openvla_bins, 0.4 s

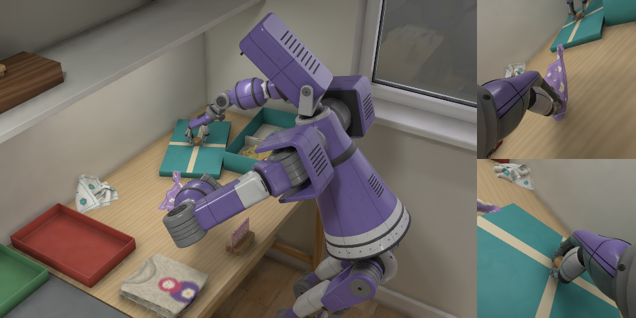R -163 -64 2339, -2 85 53, -100 -7 7, 15, tips 16 35 122, 21 62 124, 4 69 124, -12 62 122. L -150 195 1961, -1 83 56, 61 45 -65, 0, tips 15 -50 122, 22 -58 128, 4 -42 123, -13 -47 122. Base. Camera 1281, 0 -83 -55

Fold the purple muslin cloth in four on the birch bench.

128 128 128 128 128 128 0 128 128 128 128 128 128 128 128 128 128 128 128 119 130 119 128 128 128 1 128 128 128 128 128 128 128 128 128 128 128 128 128 128 128
